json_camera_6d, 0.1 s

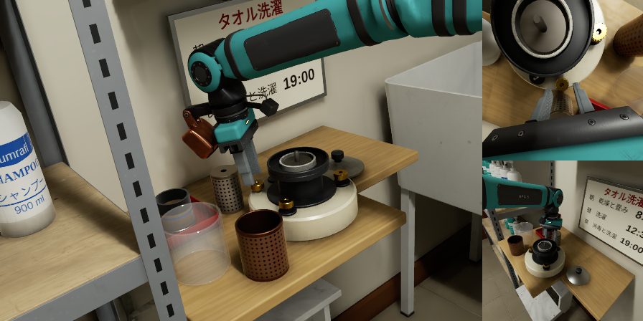R 20 26 1004, 29 89 35, -28 43 -86, 40. Camera 518, -16 -90 -40
{"arm": {"position": [0.020, 0.026, 1.004], "rotation": [0.915, -0.148, -0.376, -0.283, 0.430, -0.858], "gripper": 0.040}}

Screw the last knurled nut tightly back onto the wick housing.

{"arm": {"position": [0.026, 0.043, 1.011], "rotation": [0.915, -0.147, -0.376, -0.283, 0.430, -0.857], "gripper": 0.040}}
